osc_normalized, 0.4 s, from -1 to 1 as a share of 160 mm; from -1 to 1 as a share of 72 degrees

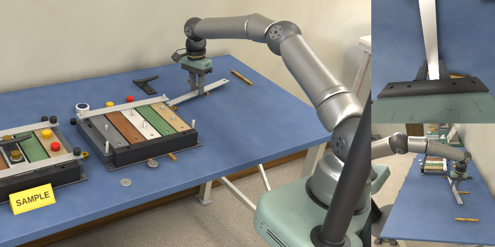R 708 -28 804, -15 -8 -98, 97 16 -16, 28. Base. Camera -492 926 1592, 68 -52 -52, -55 -83 11

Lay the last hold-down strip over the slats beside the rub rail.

[0.000, 0.001, 0.076, 0.001, -0.002, 0.000, 0.74, 0.000, 0.000, 0.000]
